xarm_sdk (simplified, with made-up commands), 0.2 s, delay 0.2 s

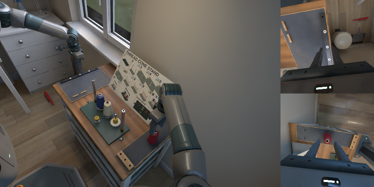R 651 -225 145, 0 0 -100, -100 -5 0, 60. L 576 490 60, 0 0 -100, -4 100 0, 35. Base. Camera 269 -418 798, 52 46 -72, 75 -64 13
right.set_servo_cartesian([651.4, -224.7, 144.8, -179.9, 0.1, -87.2])
right.set_gripper_position(398)
left.set_servo_cartesian([576.4, 490.4, 59.5, 179.9, 0.1, -177.6])
left.set_gripper_position(232)
base.move(0.0, 0.0, 0.0)

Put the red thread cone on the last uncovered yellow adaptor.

right.set_servo_cartesian([650.7, -225.8, 134.3, -179.9, -0.1, -87.3])
left.set_servo_cartesian([576.3, 491.1, 50.0, 179.9, 0.0, -177.6])
